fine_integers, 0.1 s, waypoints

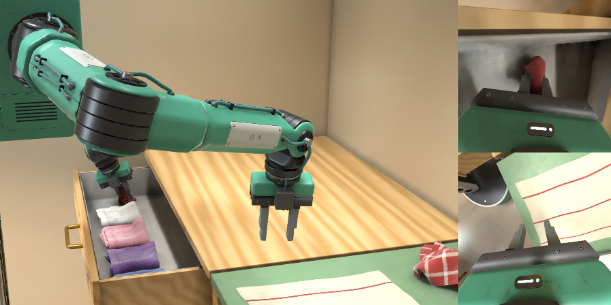R 470 -431 321, -2 17 -99, 98 -18 -5, 40. L 300 597 33, 40 22 -89, 90 -27 34, 16. Base. Camera 75 -1536 846, 25 92 -30, 96 -26 0
47045,-43063,32078,-23120,-19103,-1377,4035,30012,59665,3285,23338,18491,7152,1614,0,0,0

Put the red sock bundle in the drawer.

47039,-43094,32069,-23084,-19154,-1348,4035,30154,59600,3309,23289,18544,7144,2514,28,2,0
